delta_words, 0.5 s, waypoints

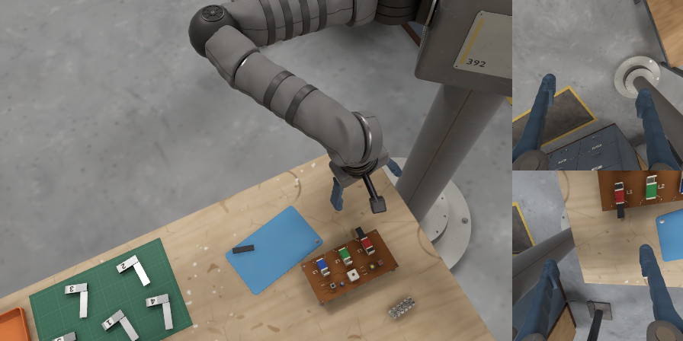R 163 920 414, 22 97 10, -88 24 -42, 124. L 870 778 216, 0 100 0, -95 0 30, 124. Camera 1925, -6 89 44, 100 7 0

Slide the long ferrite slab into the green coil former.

R left 34 up 1 near 16 tipnear 6 cw 1 tipleft 13 L right 0
